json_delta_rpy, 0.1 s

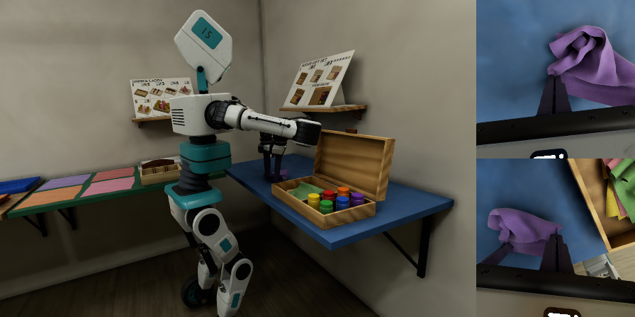R 339 -174 859, 2 21 -98, -76 -63 -16, 2. L 398 -20 821, 0 0 -100, -20 -98 0, 2. Base. Camera -398 -1081 1234, 49 84 -23, 85 -51 -8

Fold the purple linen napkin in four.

{"right": {"position": {"x": 5.5, "y": 2.0, "z": 8.2}, "rotation": {"roll": -0.9, "pitch": 0.3, "yaw": 0.7}, "grip": 0.00}, "left": {"position": {"x": 1.3, "y": 1.9, "z": 6.2}, "rotation": {"roll": 0.0, "pitch": 0.3, "yaw": 2.6}, "grip": 0.00}}
